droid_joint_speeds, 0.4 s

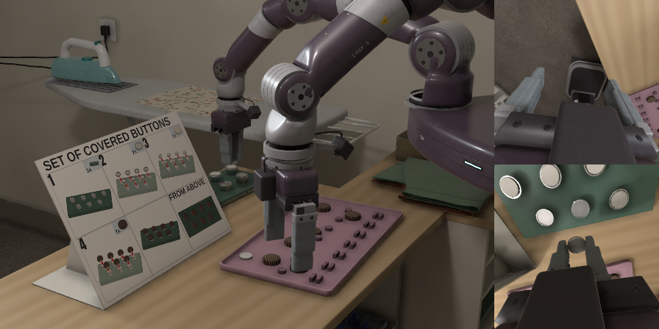R joints 55 66 9 61 0 45 3, 360 -611 896, -1 2 -100, -85 -53 0, 28. L joints 0 32 29 67 0 52 0, 535 190 1040, 0 0 -100, 0 -100 0, 94. Torso joints 798. Base. Camera 910 1104 1503, -31 -89 -33, -95 33 0

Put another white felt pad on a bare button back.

[0.06, 0.49, -0.22, -0.56, 0.00, 0.29, -0.16, 0.73, 0.00, 0.00, 0.00, 0.00, 0.00, 0.00, 0.00, 0.00, 0.000, 0.000, 0.000, 0.000]
